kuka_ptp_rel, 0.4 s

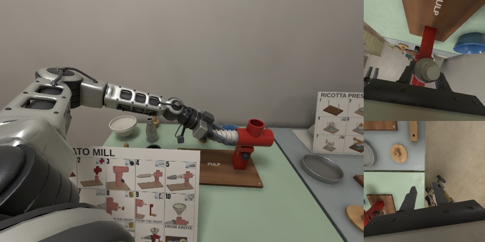R joints 118 49 -112 96 -72 88 -98, 460 -250 242, 0 0 -100, -62 -78 0, 41. L joints 98 70 -118 107 -41 17 -59, 508 206 165, 53 -69 -50, 79 61 0, 46. Torso joints 468. Base. Head 41 34. Camera 107 58 500, 63 54 -56, 66 -75 0

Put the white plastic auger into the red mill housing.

R: PTP_REL {A1 -0.03, A2 0.00, A3 -0.01, A4 -0.05, A5 0.00, A6 -0.01, A7 -0.06}
L: PTP_REL {A1 0.31, A2 -3.05, A3 -0.43, A4 -1.23, A5 -0.38, A6 -1.44, A7 1.86}
L: GRIP(35.8)
